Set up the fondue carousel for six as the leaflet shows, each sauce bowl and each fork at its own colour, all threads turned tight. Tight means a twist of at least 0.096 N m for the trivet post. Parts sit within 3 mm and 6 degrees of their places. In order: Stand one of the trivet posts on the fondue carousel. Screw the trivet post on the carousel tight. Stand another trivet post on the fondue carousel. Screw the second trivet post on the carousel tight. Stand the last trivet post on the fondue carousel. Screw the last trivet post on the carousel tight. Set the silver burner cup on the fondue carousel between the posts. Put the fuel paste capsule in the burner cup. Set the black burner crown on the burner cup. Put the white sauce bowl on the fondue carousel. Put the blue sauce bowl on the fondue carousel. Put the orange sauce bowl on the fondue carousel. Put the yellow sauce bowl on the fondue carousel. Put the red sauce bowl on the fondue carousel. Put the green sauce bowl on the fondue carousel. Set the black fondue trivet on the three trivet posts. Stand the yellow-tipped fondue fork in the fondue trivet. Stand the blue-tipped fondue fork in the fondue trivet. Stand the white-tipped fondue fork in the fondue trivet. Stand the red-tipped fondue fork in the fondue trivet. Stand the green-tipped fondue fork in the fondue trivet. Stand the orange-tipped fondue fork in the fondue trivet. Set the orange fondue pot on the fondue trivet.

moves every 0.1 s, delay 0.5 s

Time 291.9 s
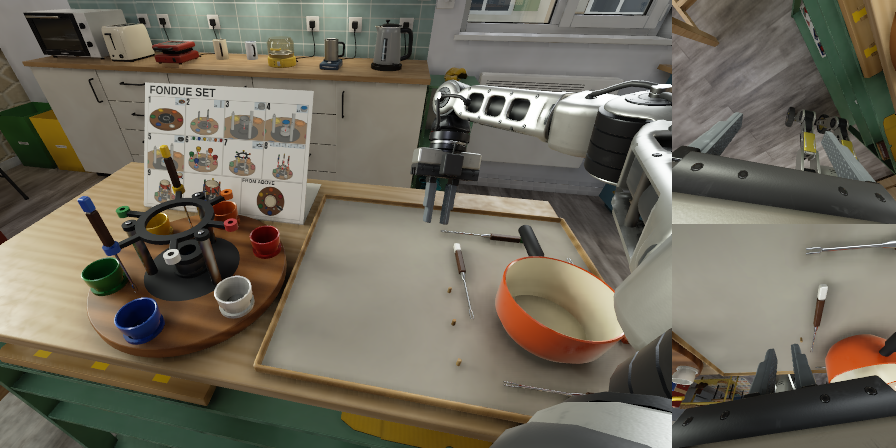C538 R552591370489585448599507489021e577533330 L391558242500600500582500557110e384524174 E466537

R500506498
R500502500
hold
hold
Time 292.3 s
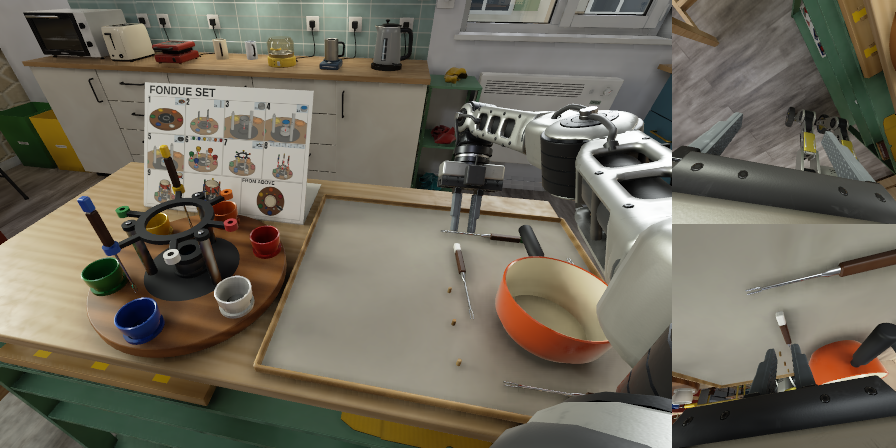C538 R563599371489582443598501482021e571538332 L391558242500600500582500557110e384524174 E466537

hold
hold
R499506495
R498513488
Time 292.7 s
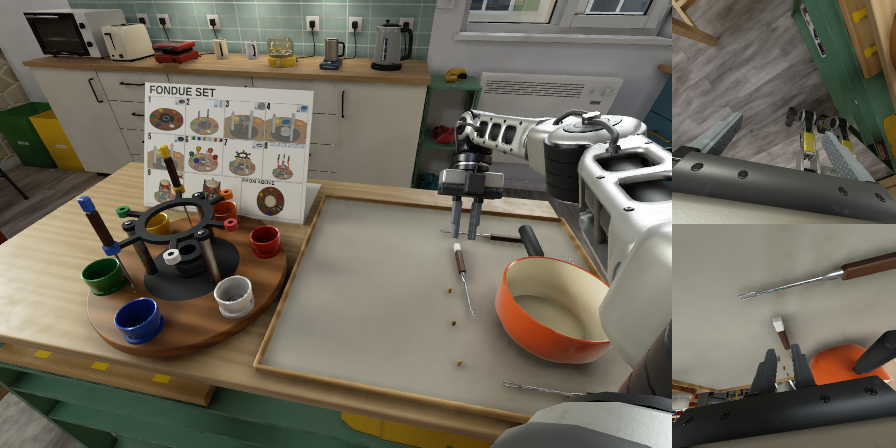C538 R564600371489582443598500482021e572539332 L391558242500600500582500557110e384524174 E466537

R498517485
R497517485
R498514488
R499510493
R500505497
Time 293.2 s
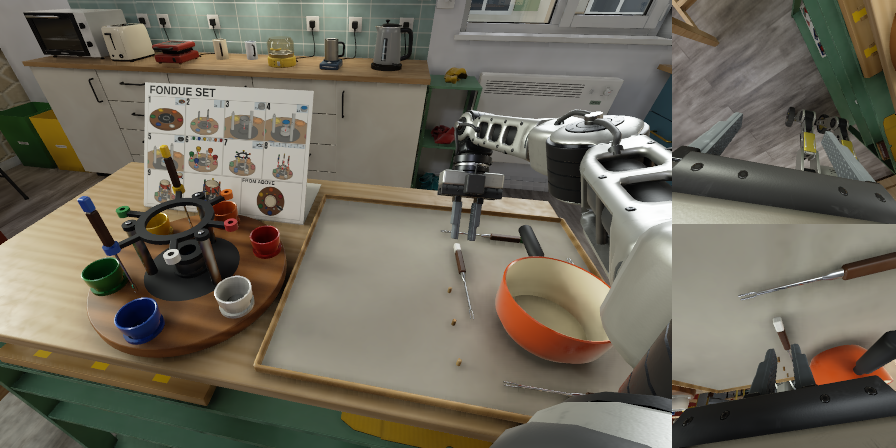C538 R563603368490582443598500482021e576539330 L391558243500600500583500557110e384524174 E466537

R499502499
hold
hold
R500500500500499500479
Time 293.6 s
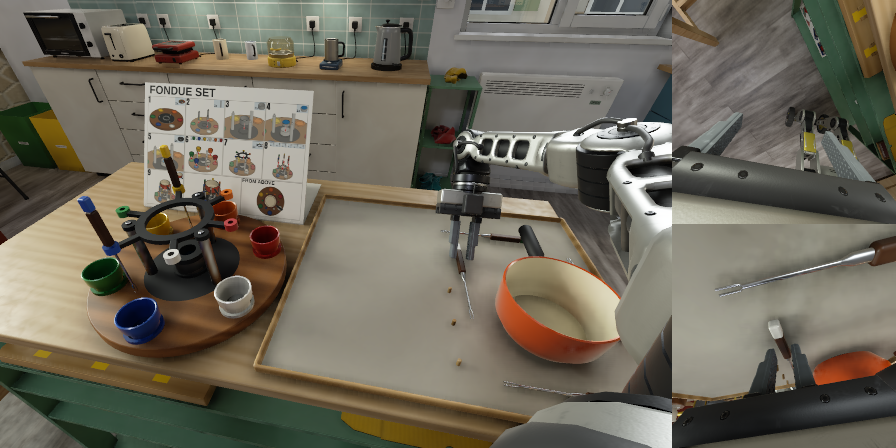C538 R562609363490582444598500482021e580540328 L391558243500600500583500557110e384524174 E466537

hold
hold
hold
hold
hold
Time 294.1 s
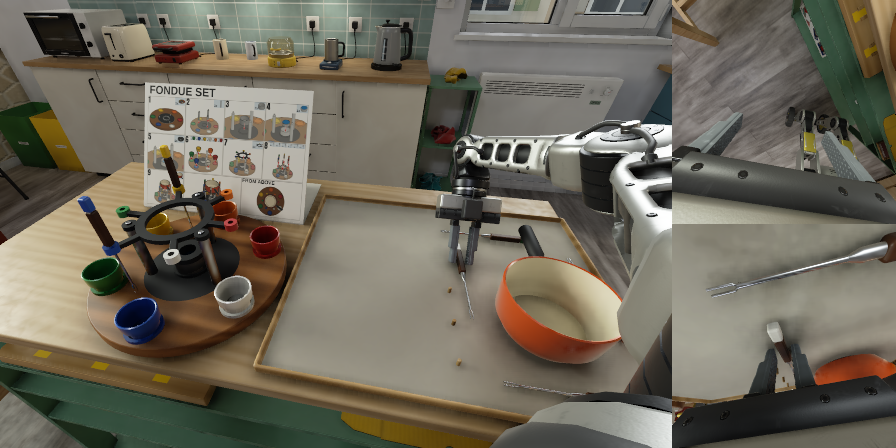C538 R562610363490582443598500483019e581540328 L391558242500600500583500557110e384524174 E466537

R500490500
R497478499
R483470496504497502500
R468468492507494505500e517483491
R459469490510491507500e515485490
R456471490513489509500e513490490
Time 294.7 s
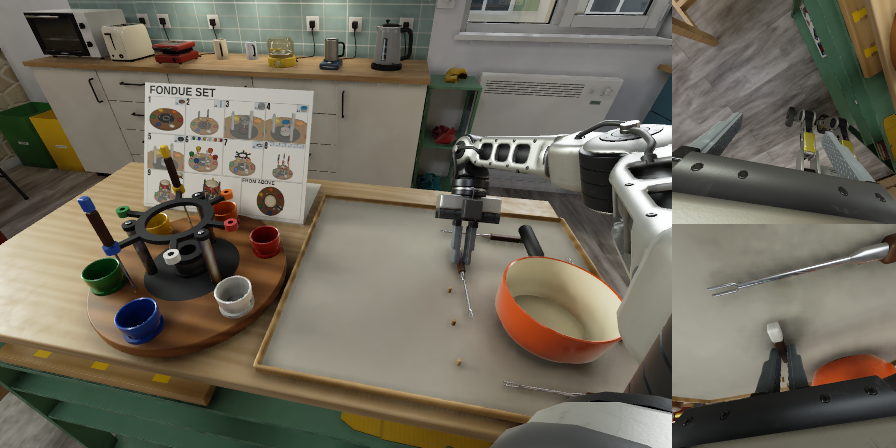C538 R562609363490582443599500483011e581539327 L391558242500600500582500557110e384524174 E466537

R455473491517485513500e513492489
R453473492521482516500
R450471491521482515500
R446469489519484513500
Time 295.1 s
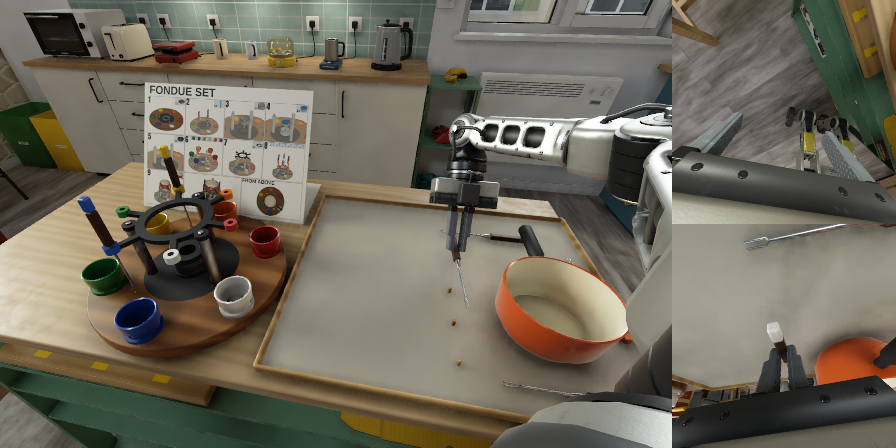C538 R550595360489587451599507492011e587533324 L391558243500600500582500557110e384524174 E466537

R444468488517484513500
R444468488517484513500
R445468488517485513500
R445468488517485513500
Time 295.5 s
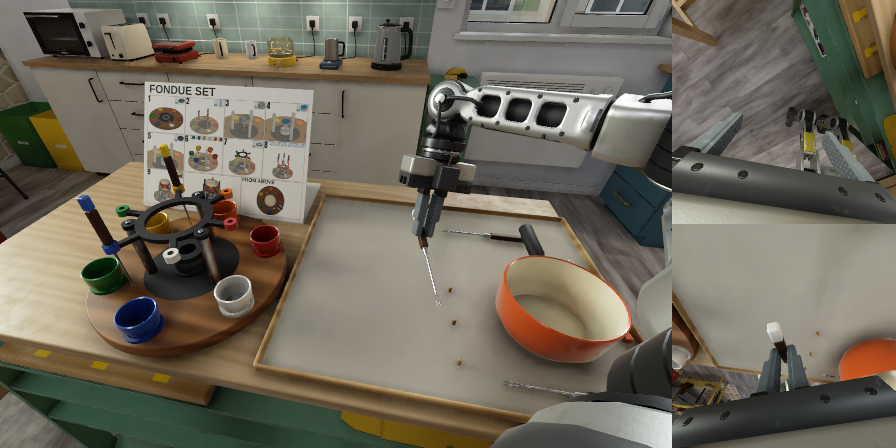C538 R533584357482594471596524517011e592530320 L391558242500600500583500557110e384524174 E466537

R444467488518485513500e482486510
R444466488518485513500e479486511
R444466487518485513500e477487511
R445467487518484513500
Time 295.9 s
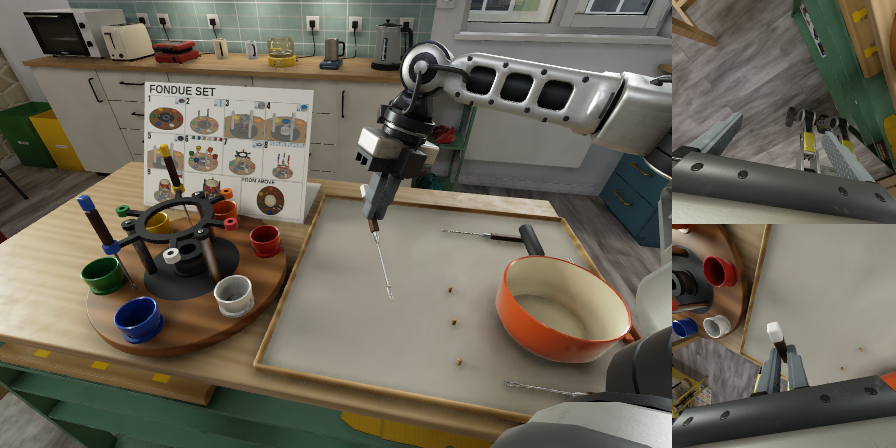C538 R509570352469594491583532546011e588527323 L391558243500600500582500557110e384524174 E466537

R446467487519483514500
R447469487520482515500
R451473488520483515500
R454478489519484514500
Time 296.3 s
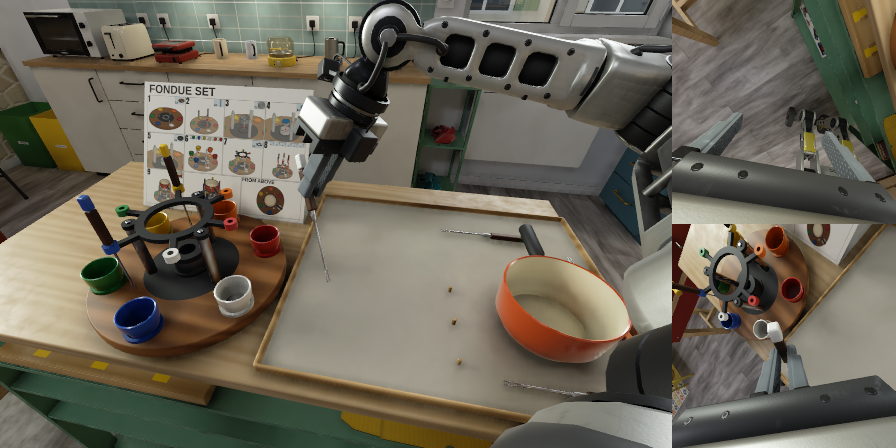C538 R481554346449586508560529574011e579521328 L391558243500600500582500557110e384524174 E466537

R454487489515488511500e472497507
R455497489510492507500e468494506
R470508492506495504500e478499504
R488514497e492507503
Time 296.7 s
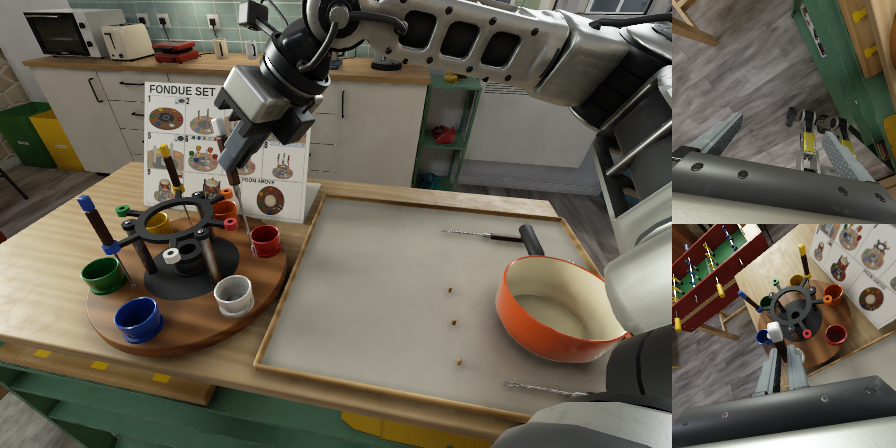C538 R461542341432572515537516592011e568518332 L391558243500600500583500557110e384524174 E466537

R499512500e500508502
R500505501500500501500e500502500
Re501500500
hold
